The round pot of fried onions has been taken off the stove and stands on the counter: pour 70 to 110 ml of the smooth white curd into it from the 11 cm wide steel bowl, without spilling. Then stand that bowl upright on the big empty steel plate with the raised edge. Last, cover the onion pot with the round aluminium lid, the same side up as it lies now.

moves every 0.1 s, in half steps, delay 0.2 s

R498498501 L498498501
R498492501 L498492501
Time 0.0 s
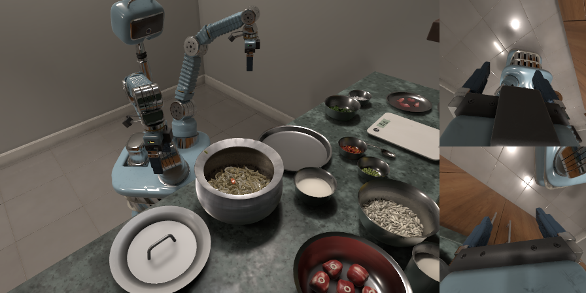C539 R447653424500600500510500600094e418622493 L531646586500600500491500400094e465626609

R498480501e500482500 L498480501e500482500
R498460501e500464500 L498462501e500464500
R498444501e500450500 L498444501e502450499
R498440501e501450497 L498440501e505452496
R500444500e501452497 L498442501e505452496
R498448501e499452498 L498446501e501452497
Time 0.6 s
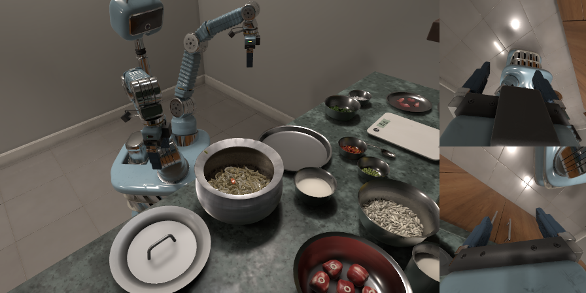C539 R447647424500600500510500600094e418617493 L531640586500600500491500400094e465621609

R498450501e500452500 L498450501e500452500
R498456501e499452503 L498456501e497452503
R498466501e500456504 L498468501e494456507
R498484501
hold
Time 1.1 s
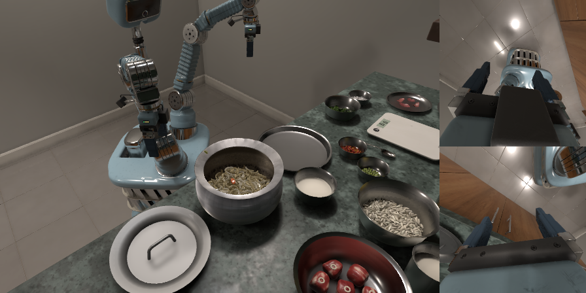C539 R447635424500600500510500600094e418605493 L531628586500600500491500400094e466609609

hold
hold
hold
R503492497497492503495 L498496501
R510488493492480508490
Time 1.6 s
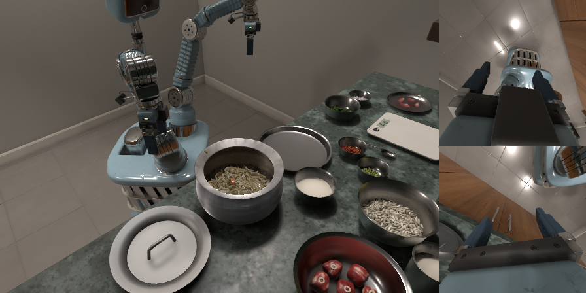C539 R447634424500600500509500600094e418602493 L531626586500600500491500400094e465606609

R520480487488466512500
R527476482483454516495
R533470477480446520500
R539466474478442520494
R545462474477440521500
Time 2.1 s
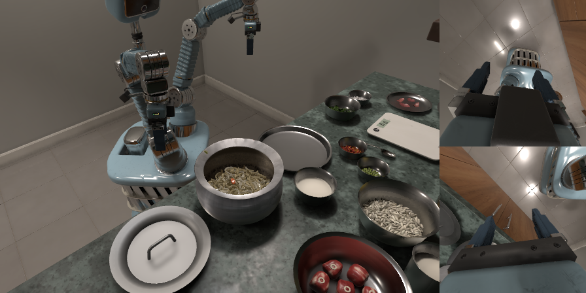C539 R452630421491599488480510598079e418602490 L531626586500600500491500400094e465606609

R550460474477438521495
R556458473477440521500
R562454473477440521495
R573450472477440523500
R585444474477440523495
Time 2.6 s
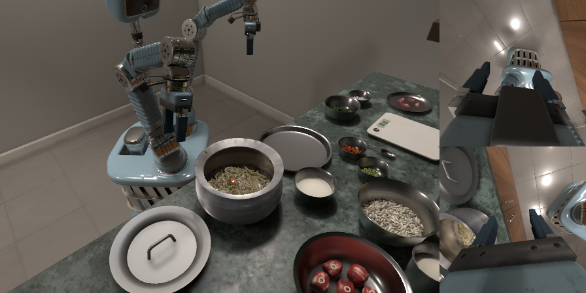C539 R463622415485593467438518577063e419602485 L531626586500600500491500400094e465606609

R602442474478442520500
R615440478481446517495
R615450482485456515500
R610460486488466512500
R609470489487470510494
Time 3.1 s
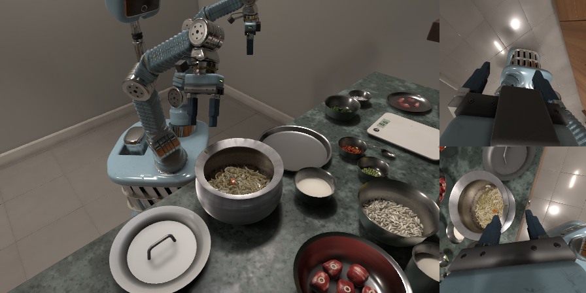C539 R486609409491584446408514537053e430604471 L531626586500600500491500400094e465606609

R617480492487468510500
R627488496486464513495
R637500499483458516500
R640514500479452518495
R640528495478448519500
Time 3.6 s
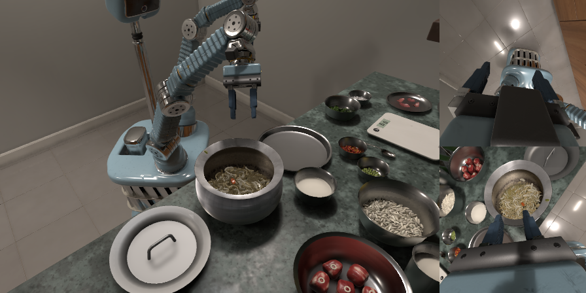C539 R514604407499577437401506508042e456613458 L531626586500600500491500400094e465606610

R638540490478446519500
R631554484479446518500
R621566477481448517500
R605576471483452516500
R589578469484458514500
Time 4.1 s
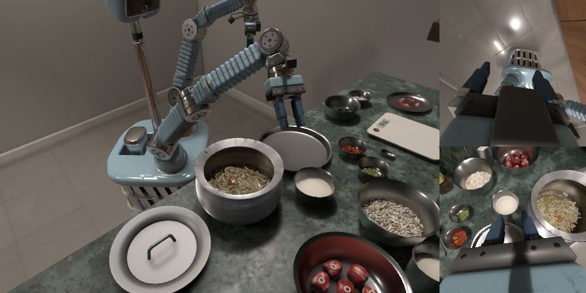C539 R546613405517567428406489467037e473621459 L531626586500600500491500400094e465606610

R563566474489468509500
R539546480493480505500
R517524490
hold
R498498501500498500500
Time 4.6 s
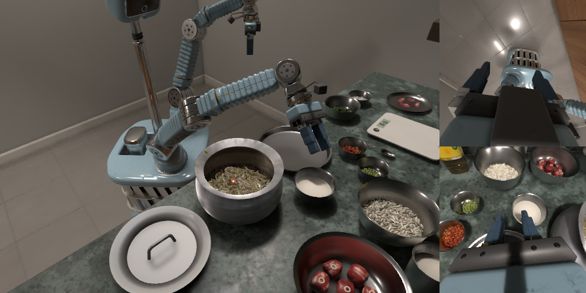C539 R563628399530562428420476446037e474626452 L531626586500600500491500400094e465606610

hold
R498496501500500500500
hold
hold
hold
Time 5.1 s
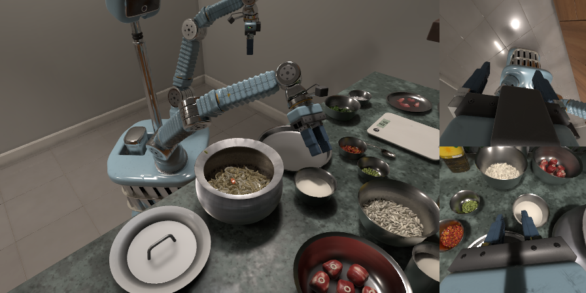C539 R563629398531562428420476445037e474626451 L531626586500600500491500400094e465606610

hold
R496496502
R495492502
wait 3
R499506494
R502516484
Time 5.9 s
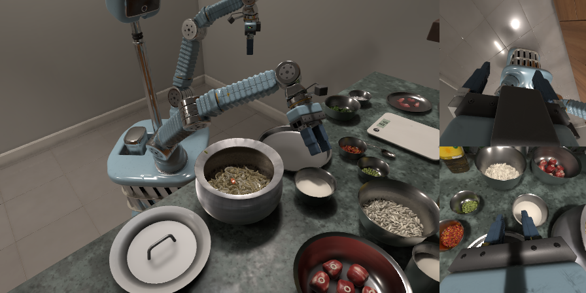C539 R563628398531562428420476445037e473626452 L531626586500600500491500400094e465606610

R503532468
R508540459
R509542457
R511536460
R510526467
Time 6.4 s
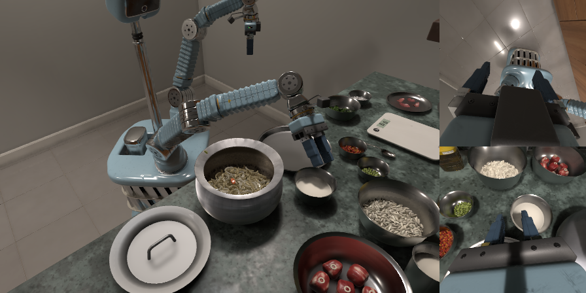C539 R564635392530562428420476445037e473627449 L531626586500600500491500400094e465606610

R508518474
hold
R500502496
hold
R498496501500500500463
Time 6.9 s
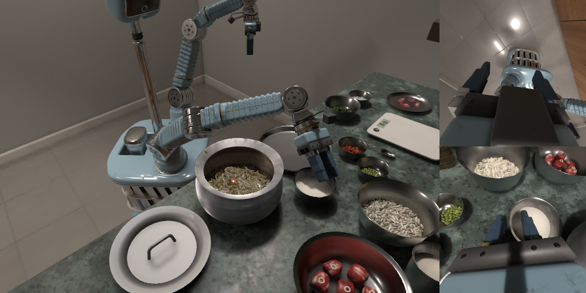C539 R567641386531563428420476445037e476631446 L531626586500600500491500400094e465606610

hold
R499496503
hold
hold
hold
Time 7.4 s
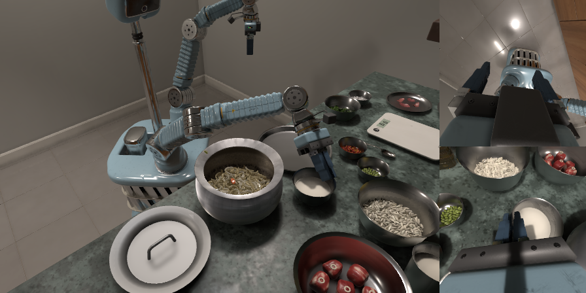C539 R567641386530563428420476445009e476631446 L531626586500600500491500400094e465606610

hold
hold
R499486503
R496474506
R493456518
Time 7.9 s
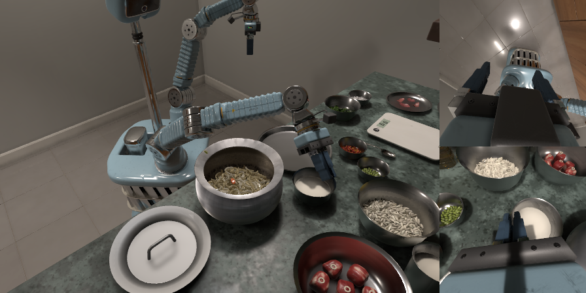C539 R567641386530563428420475445009e476631447 L531626586500600500491500400094e465606610

R489444529
R481430546497502499500
R476426554499504498500
R472422560
R468422560502506499500
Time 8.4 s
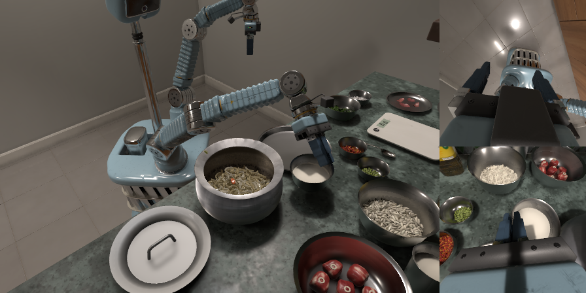C539 R564628393530562428419476446009e477628452 L531626586500600500491500400094e465606610

R461422556500506500500
R456426548501508497500
R447434528501510497500
R439446510500512496500
R433462486500514496500
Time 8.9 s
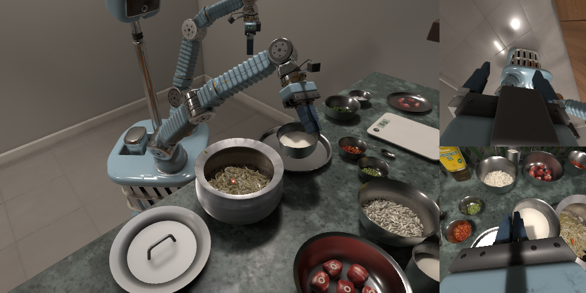C539 R556613404528563427417478449009e477623459 L531626586500600500491500400094e465606610

R426474467502516495500e454486475
R425490448504516494500
R427502438502516495500
R435508441503514497500
R446510452501512497500
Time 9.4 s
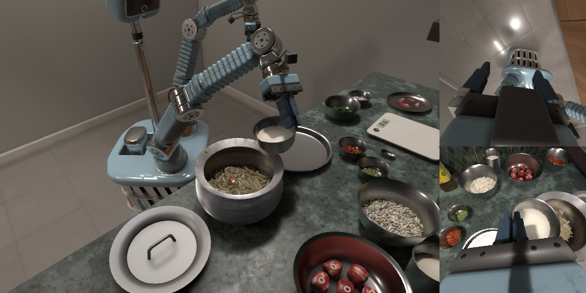C539 R540607398522563426410483459009e467619457 L531626586500600500491500400094e465606610

R460508465501508497500
R470504476499506498500
R483500490
hold
hold
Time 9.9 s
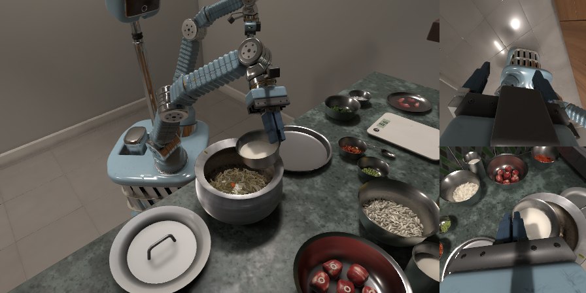C539 R530609388517563425407486467009e457616453 L531626586500600500491500400094e465606610

hold
hold
hold
hold
hold
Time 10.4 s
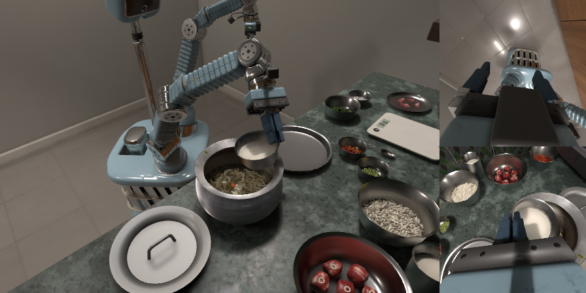C539 R530610388517563425407486467009e456616452 L531626586500600500491500400094e465606610

hold
hold
hold
hold
hold
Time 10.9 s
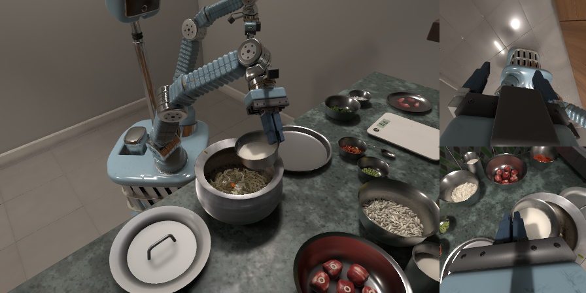C539 R530610388517563425407486467009e456616452 L531626586500600500491500400094e465606610

hold
hold
hold
hold
hold
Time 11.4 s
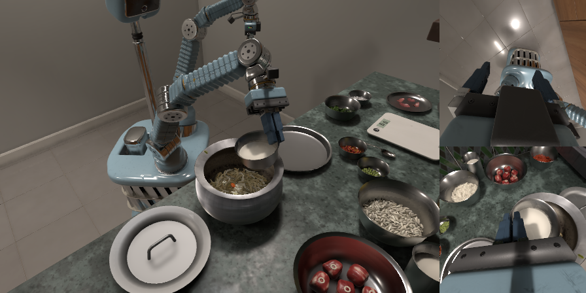C539 R530610388517563425407486467009e456616452 L531626586500600500491500400094e465606610

hold
hold
hold
hold
hold
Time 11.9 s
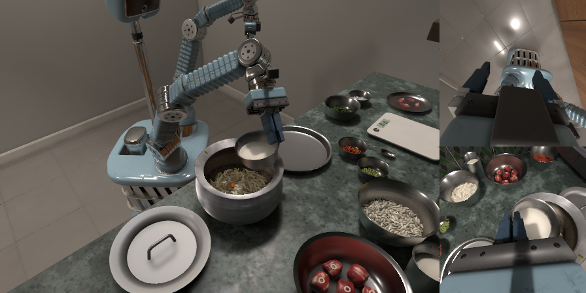C539 R530610388517563425407486467009e456616452 L531626586500600500491500400094e465606610

hold
hold
hold
hold
hold
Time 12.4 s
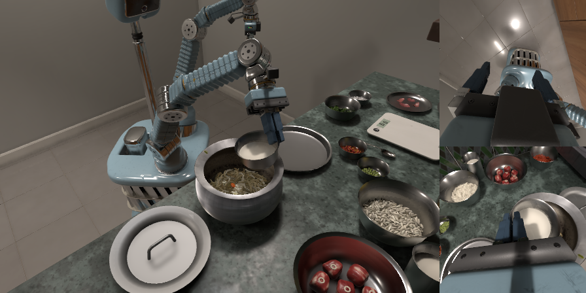C539 R530610388517563425407486467009e456616452 L531626586500600500491500400094e465606610

hold
hold
hold
hold
hold
